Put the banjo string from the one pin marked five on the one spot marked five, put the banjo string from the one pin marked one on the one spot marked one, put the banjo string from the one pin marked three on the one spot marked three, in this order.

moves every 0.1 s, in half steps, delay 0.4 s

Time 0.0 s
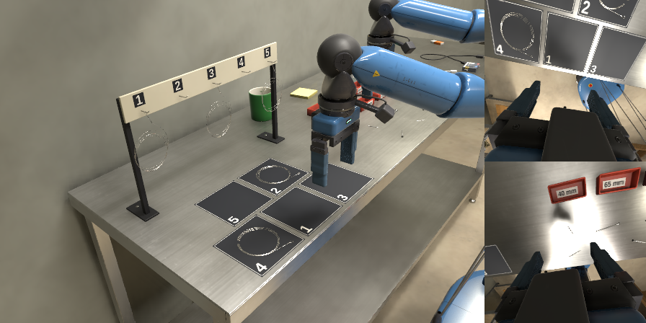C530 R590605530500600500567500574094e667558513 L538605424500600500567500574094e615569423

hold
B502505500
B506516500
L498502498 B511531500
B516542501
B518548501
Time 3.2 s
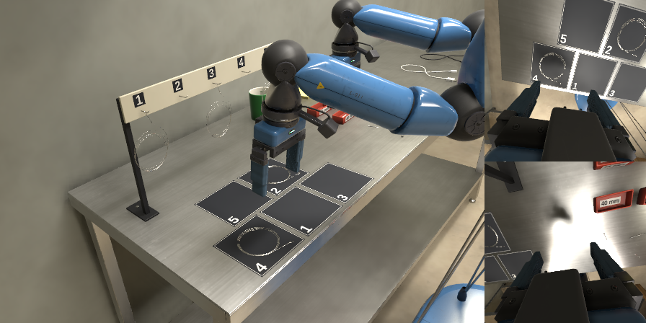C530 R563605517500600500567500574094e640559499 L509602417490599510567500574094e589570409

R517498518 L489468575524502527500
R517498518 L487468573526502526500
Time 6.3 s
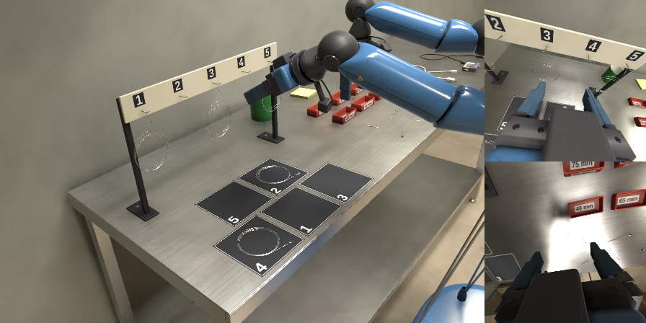C530 R574605530500600500567500574094e648563503 L505578474438550560568497573067e611574410

L540492575514498502500
L529492566510500500500
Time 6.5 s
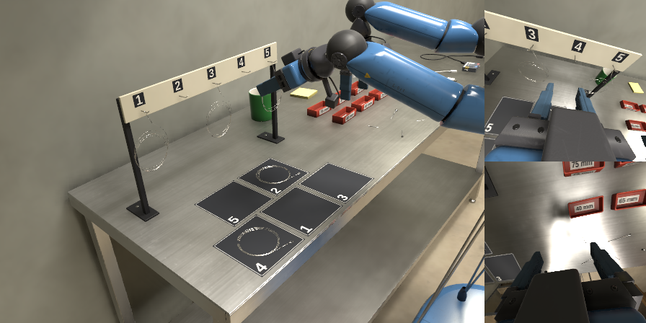C530 R575605530500600500567500574094e648563503 L511577482437547562568494573038e614574409

L515494556506500501500
L505496544504500501500
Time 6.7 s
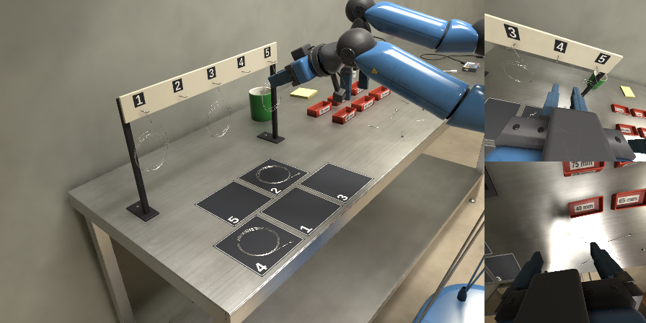C530 R575605530500600500567500574094e648563503 L516576491436543564567491574026e616574408

L499498531
R500500498 L495500519
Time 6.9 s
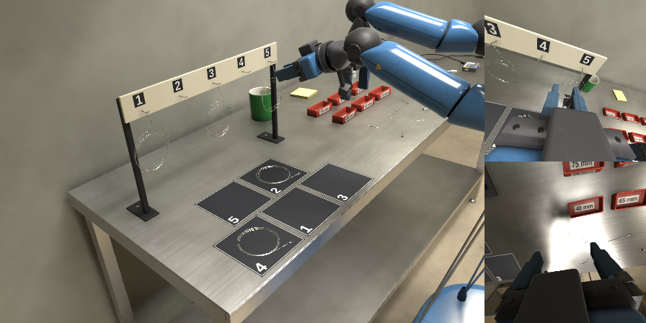C530 R575605530500600500567500574094e648563503 L520575499435539565566488574026e616574408

L495500509
hold
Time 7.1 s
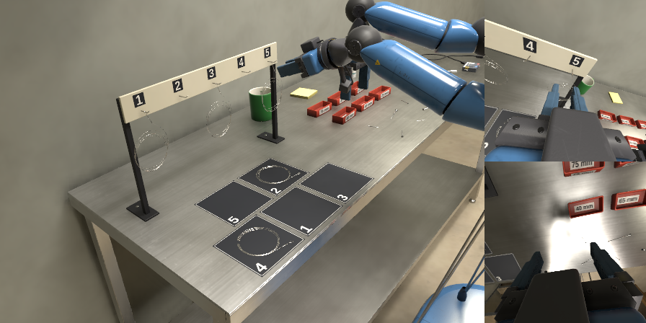C530 R575605530500600500567500574094e648563503 L522575504434537566566487574026e614574410

hold
hold
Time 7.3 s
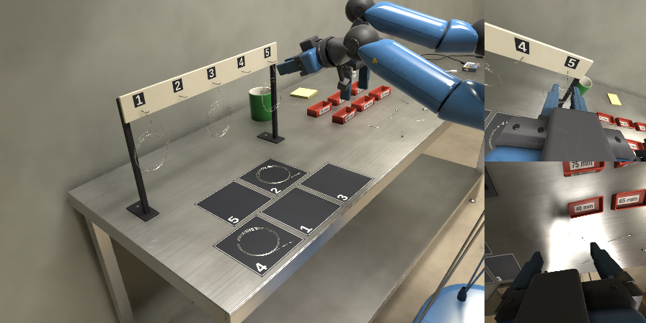C530 R574605530500600500567500574094e648563503 L521575507434537566566486574026e612574412

hold
hold
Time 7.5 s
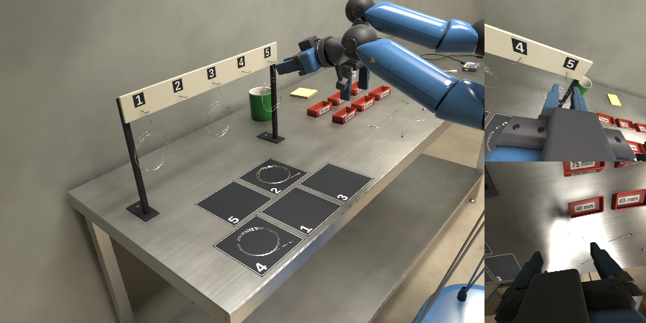C530 R574605529500600500567500574094e648563503 L521575508435537566566486574026e612574413

L491502507500500500488
L482502513
L476502518
L477502520
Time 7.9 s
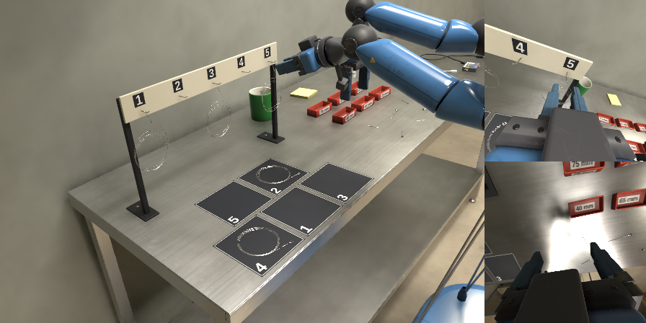C530 R574605529500600500567500574094e648563503 L521575508435537566566486573026e612574413

L482502517
L488500512
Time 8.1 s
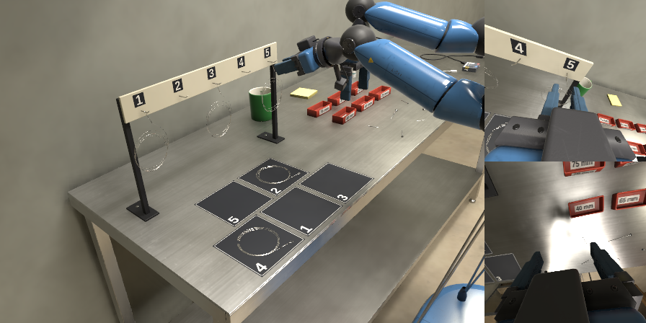C530 R575605529500600500567500574094e648563503 L519575509435537566566486573026e611574413

L493498507
L496498503
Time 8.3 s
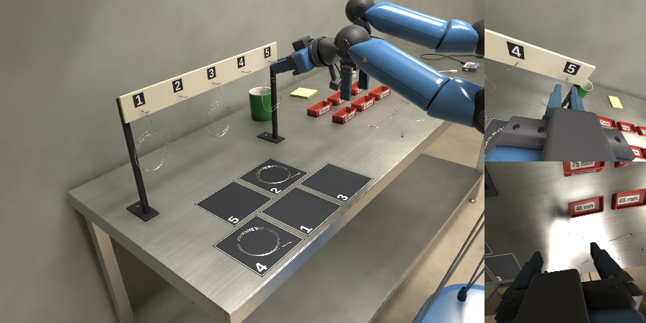C530 R574605529500600500567500574094e648563503 L517575511435537566566486573014e609573415

hold
L500500500
